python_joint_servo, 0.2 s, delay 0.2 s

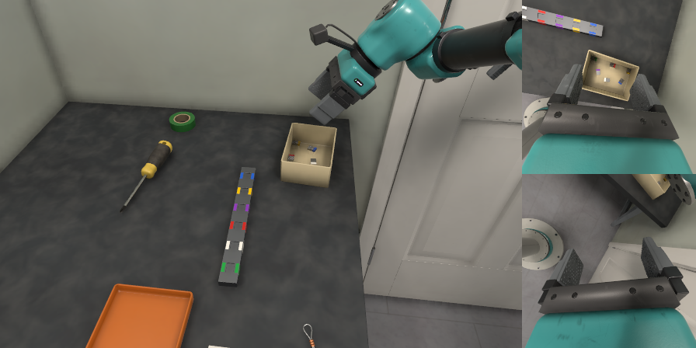R joints -2 11 127 12 16 92, 504 -257 1021, 45 37 -81, 88 -34 33, 94. L joints -34 69 63 -65 60 -79, 798 -132 963, 53 34 -77, 53 -85 -1, 76. Camera 513 442 1342, 45 -60 -66, -81 -59 0
right.servo_j([-0.037, 0.189, 2.214, 0.215, 0.273, 1.602])
right.gripper.move(0.094)
left.servo_j([-0.588, 1.207, 1.107, -1.129, 1.047, -1.381])
left.gripper.move(0.076)

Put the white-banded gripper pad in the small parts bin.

right.servo_j([-0.037, 0.188, 2.214, 0.214, 0.273, 1.604])
left.servo_j([-0.598, 1.137, 1.247, -1.277, 1.031, -1.255])
left.gripper.move(0.094)
